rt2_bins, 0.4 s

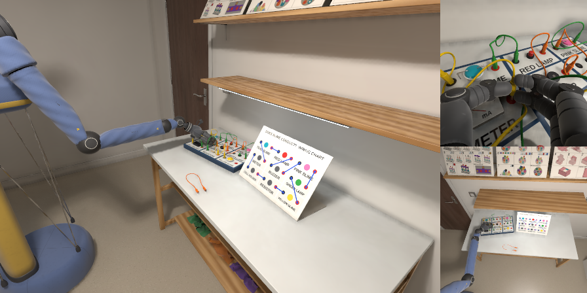R 924 -714 58, 64 -54 -54, -64 -77 2, 2, tips 0 -14 159, 15 10 160, -15 11 161. Base. Camera -237 -1594 691, 74 52 -42, 58 -81 1

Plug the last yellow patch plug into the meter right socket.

0 121 135 131 143 156 127 255 128 128 128 128 128 128 128 128 128 128 128 128
